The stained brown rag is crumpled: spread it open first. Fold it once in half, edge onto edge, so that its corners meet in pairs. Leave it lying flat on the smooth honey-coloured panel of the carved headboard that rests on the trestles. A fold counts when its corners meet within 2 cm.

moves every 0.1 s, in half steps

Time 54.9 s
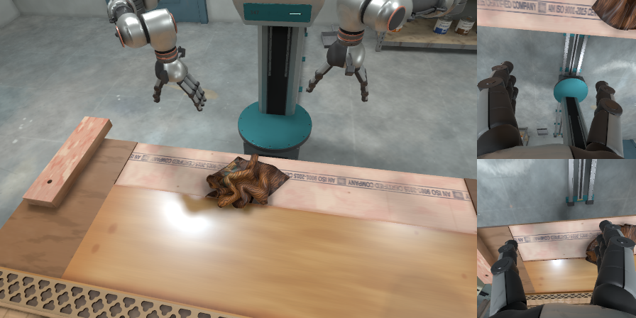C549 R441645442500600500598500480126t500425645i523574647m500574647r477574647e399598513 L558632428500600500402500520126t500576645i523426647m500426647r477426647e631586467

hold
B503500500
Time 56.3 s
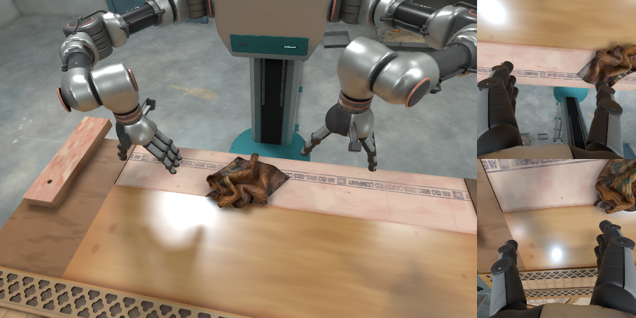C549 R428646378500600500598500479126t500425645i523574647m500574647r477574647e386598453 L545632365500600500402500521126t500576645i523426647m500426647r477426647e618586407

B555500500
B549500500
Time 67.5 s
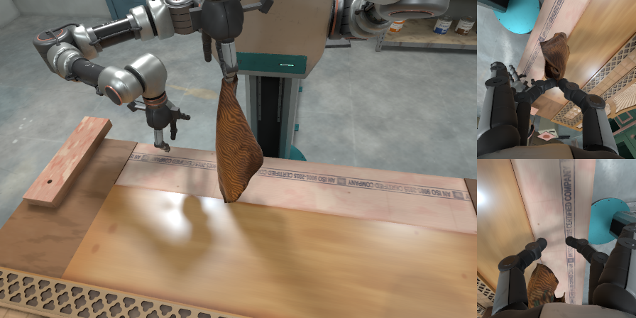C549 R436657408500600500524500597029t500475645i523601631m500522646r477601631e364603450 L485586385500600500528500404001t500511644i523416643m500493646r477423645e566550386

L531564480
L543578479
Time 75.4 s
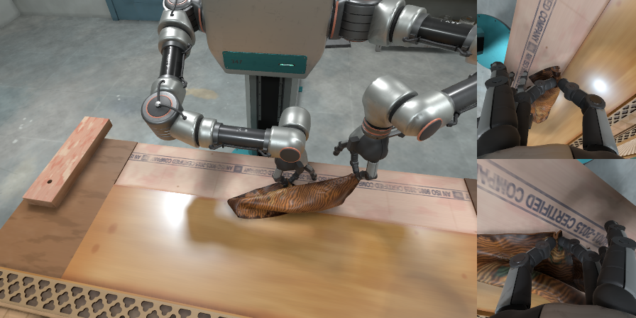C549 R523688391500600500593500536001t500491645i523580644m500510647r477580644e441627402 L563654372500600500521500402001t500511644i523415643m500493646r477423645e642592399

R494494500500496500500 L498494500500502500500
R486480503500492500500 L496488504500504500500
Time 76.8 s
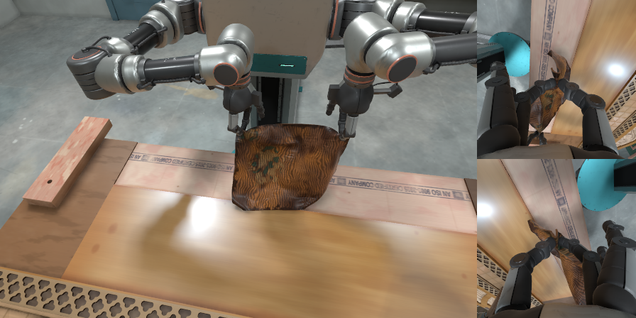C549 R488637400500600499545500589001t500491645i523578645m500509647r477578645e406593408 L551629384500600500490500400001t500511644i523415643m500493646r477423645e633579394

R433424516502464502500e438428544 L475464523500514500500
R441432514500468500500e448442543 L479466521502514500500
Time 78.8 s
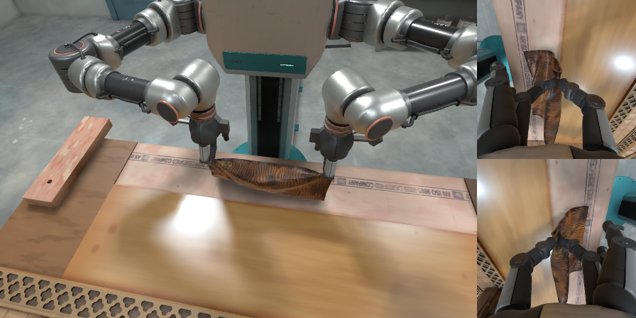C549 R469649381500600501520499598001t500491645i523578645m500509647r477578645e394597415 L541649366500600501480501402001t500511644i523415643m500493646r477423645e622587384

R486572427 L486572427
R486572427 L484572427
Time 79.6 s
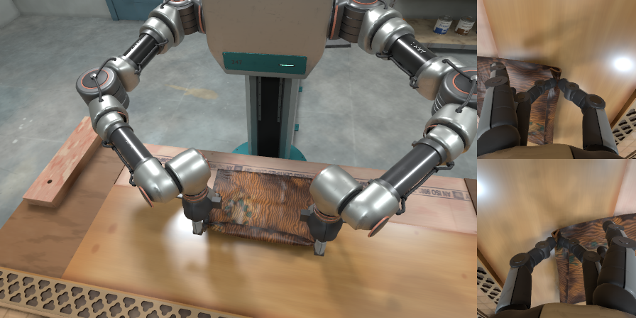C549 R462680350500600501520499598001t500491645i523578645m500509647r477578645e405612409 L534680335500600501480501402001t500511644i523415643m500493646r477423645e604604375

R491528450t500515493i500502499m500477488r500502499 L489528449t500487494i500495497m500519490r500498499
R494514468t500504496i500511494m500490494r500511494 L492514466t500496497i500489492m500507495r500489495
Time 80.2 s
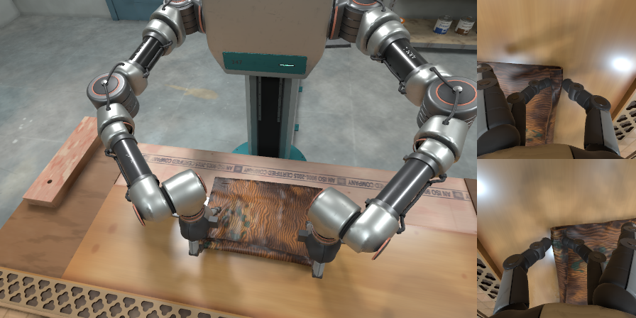C549 R461684342500600500520500598021t500480645i523600632m500519646r477600632e410615407 L533684327500600500480500402021t500520645i523401633m500481646r477403634e598607374

R500500498t500495500m500505500 L500500496t500505500i500496496m500495500r500494495
R498498492m500501500 L497498490t500501500m500499500
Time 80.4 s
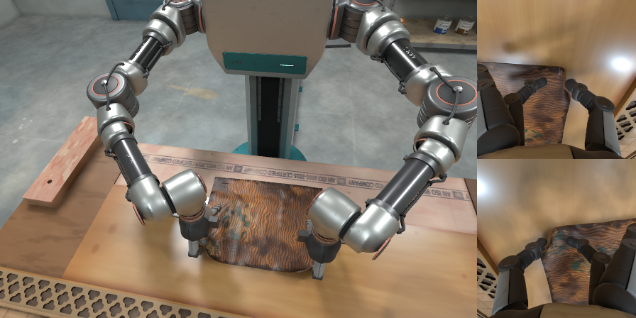C549 R461684342500600500520500598031t500475645i523602629m500524646r477602629e410615407 L533684326500600500480500402030t500525645i523398630m500477647r477401632e598607374

R497496480 L495496482i500499499
R494492468 L494492470r500498498
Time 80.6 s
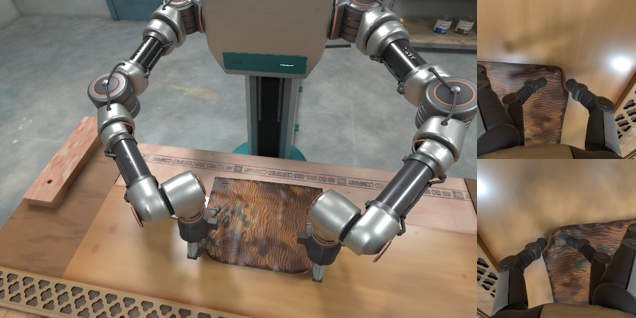C549 R460684340500600500520500598031t500475645i523603629m500524646r477603629e412614406 L532684325500600500480500402031t500525645i523398629m500477647r477398630e597607373

R494482466 L494484464
R494468472 L494468470
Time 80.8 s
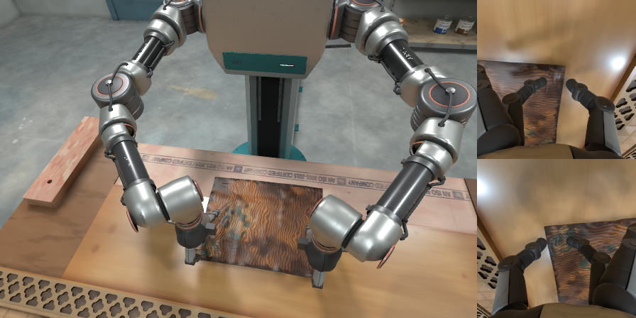C549 R459682336500600500520500598031t500475645i523603629m500524646r477603629e414613405 L531682321500600500480500402031t500525645i523397629m500477647r477398629e594607373

R498460494 L500460494
R502462528 L508462530
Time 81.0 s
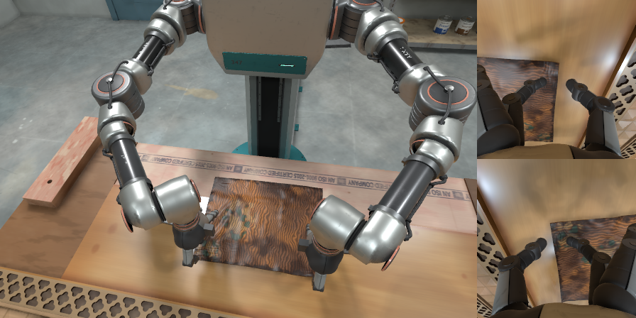C549 R459678335500600500520500598031t500475645i523603629m500524646r477603629e415611404 L531678319500600500480500402031t500525645i523397629m500477647r477397629e593605373

R508472562 L518472561
R511486587 L523486585e567478518
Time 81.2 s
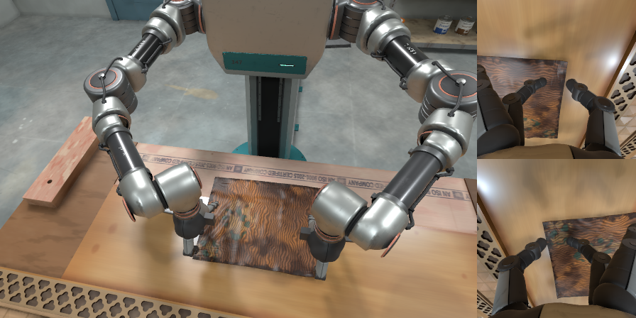C549 R460674341500600500520501598031t500475645i523603629m500524646r477603629e409610406 L533674326500600499480499402031t500525645i523397629m500477647r477397629e599602374

R512496599 L526496597e571482522
R514500603 L528500601e568490524
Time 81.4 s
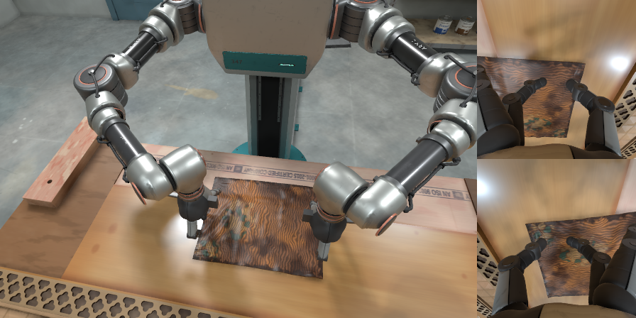C549 R461674351499600499520501598031t500475645i523603629m500524646r477603629e402609410 L536674336500600499480499402031t500525645i523397629m500477647r477397629e607600376

R514500605e471500516 L528500603e562492526
R514500605e457496527 L528500603e556492527
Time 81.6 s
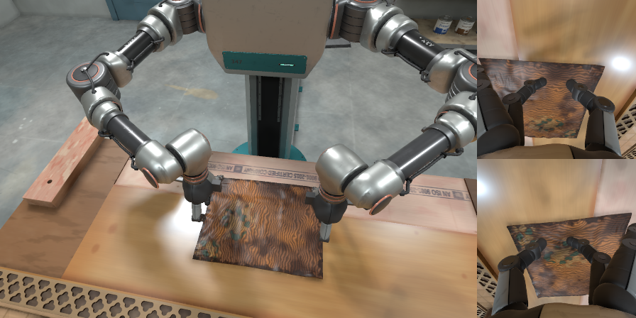C549 R463674363499600499520501598031t500475645i523603629m500524646r477603629e397609413 L539674347500600499480499402031t500525645i523397629m500477647r477397629e614599379

R512500605 L528502601e554498527
R512500599 L526500597e546498525
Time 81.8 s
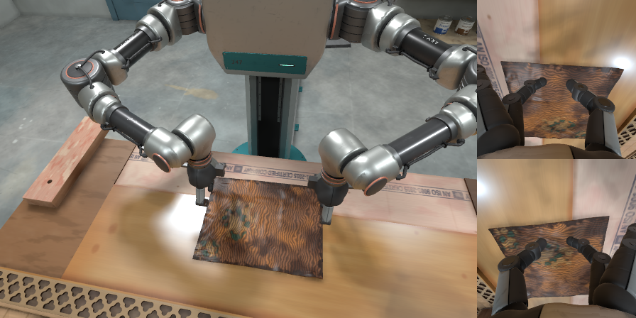C549 R464674374499600499520501598031t500475645i523603629m500524646r477603629e393608416 L542674358500600499480499402031t500525645i523397629m500477647r477397629e620598382

R511502585 L523500583e537498522
R508502560e492504506 L518502559e525498515
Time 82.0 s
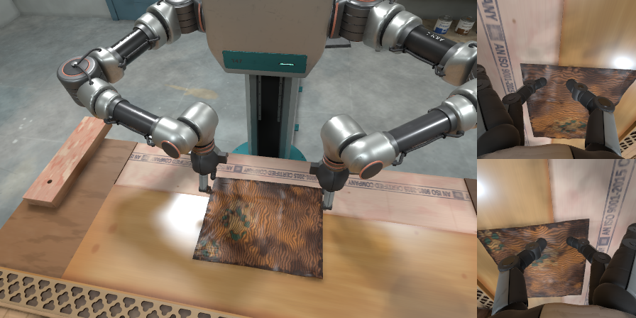C549 R466674384500600499520501598031t500475645i523603629m500524646r477603629e390608418 L545674367500600499480499402031t500525645i523397629m500477647r477397629e624598384

R506500536e490508507 L510502533
Re498506502 L503500514
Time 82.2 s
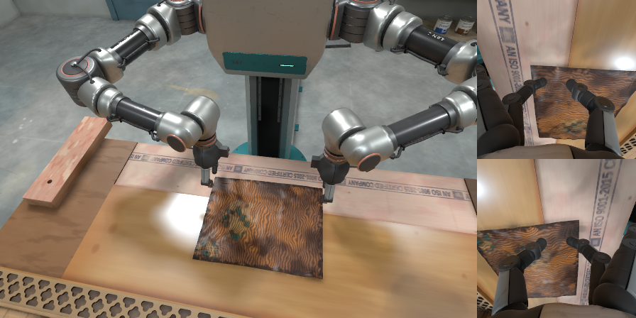C549 R466674388500600499520501598031t500475645i523603629m500524646r477603629e389609418 L546674371500600499480499402031t500525645i523397629m500477647r477397629e626598386

hold
R500502500
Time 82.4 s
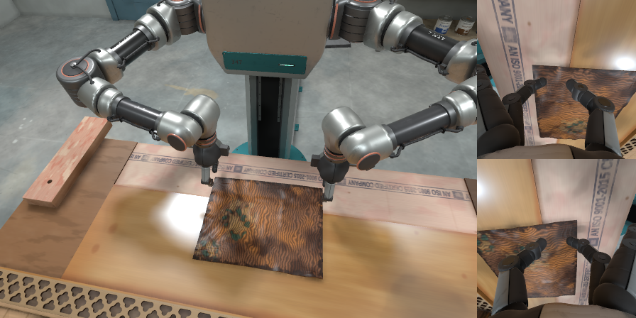C549 R466674388500600500520500598031t500475645i523603629m500524646r477603629e390609418 L546674372500600500480500402031t500525645i523397629m500477647r477397629e626597385

hold
R500504502 L500504502
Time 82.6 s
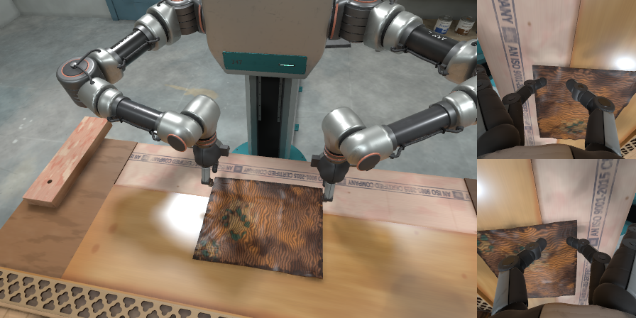C549 R466674388500600500520500598031t500475645i523603629m500524646r477603629e390609418 L546674372500600500480500402031t500525645i523397629m500477647r477397629e626597385

R502510506 L499510510
R505520514500498500500 L495518518500498500500
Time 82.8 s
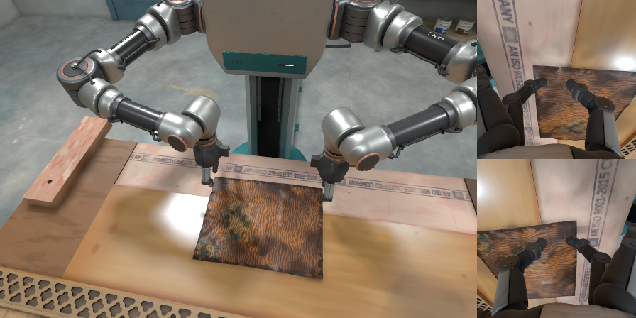C549 R467675389500600500520500598031t500475645i523603629m500524646r477603629e390610418 L546675373500600500480500402031t500525645i523397629m500477647r477397629e626598385

R509530521 L492530529
R509538521500498500500 L490538533500498500500
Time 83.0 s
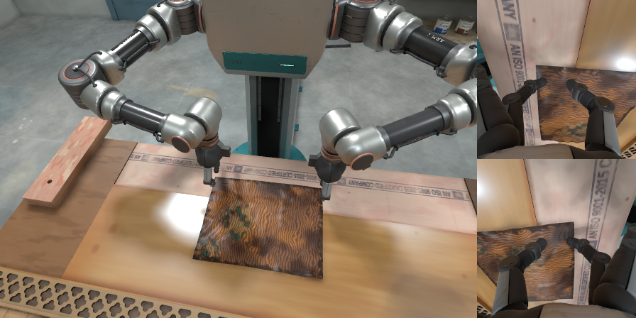C549 R468678391499600500520500598031t500475645i523603629m500524646r477603629e390612418 L545678375500600500481500402031t500525645i523397629m500477647r477397629e625600385

R509538517500496498500 L492540531500498500500
R507536514 L495536522500498500500
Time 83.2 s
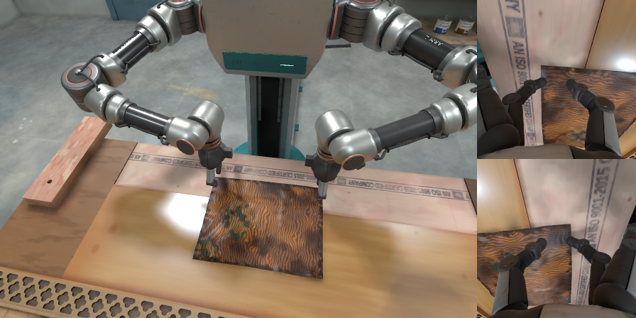C549 R469682393500600500518500598031t500475645i523603629m500524646r477603629e390614419 L544682379500600500481500402031t500525645i523397629m500477647r477397629e624602384

R503532510 L499532512
R502526504 L500524504
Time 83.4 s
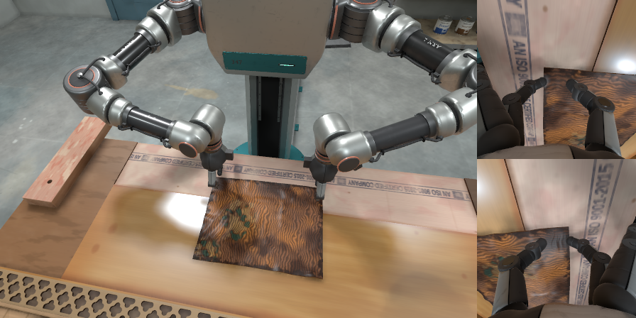C549 R469686394500600500518500598031t500475645i523603629m500524646r477603629e390616419 L544686380500600500482500402031t500525645i523397629m500477647r477397629e623604384

R500518500 L500518500
R500510500 L500510498
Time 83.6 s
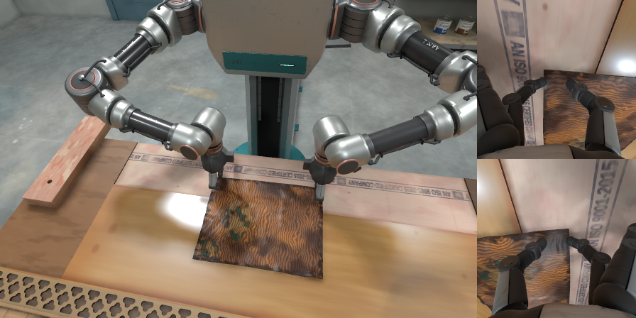C549 R469688394500600500518500598031t500475645i523603629m500524646r477603629e391617419 L544688380500600500482500402031t500525645i523397629m500477647r477397629e623605384

Rt500502500m500497500
Rt500506499i500497502m500492498r500498502 Lm500501500
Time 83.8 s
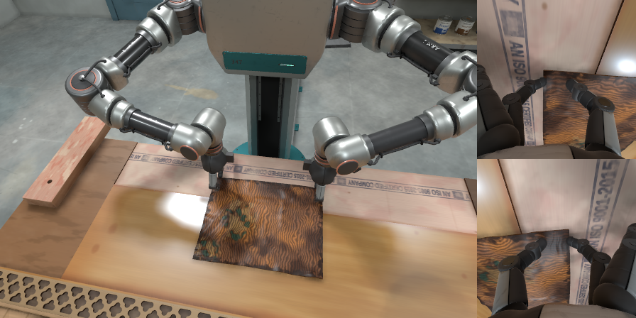C549 R469688394500600500518500598030t500475645i523603629m500523646r477603629e391618419 L544688380500600500482500402030t500525645i523397629m500477647r477397629e623605384

Rt500509497i500494505m500487496r500494505
Rt500508498i500494505m500489497 L500502500
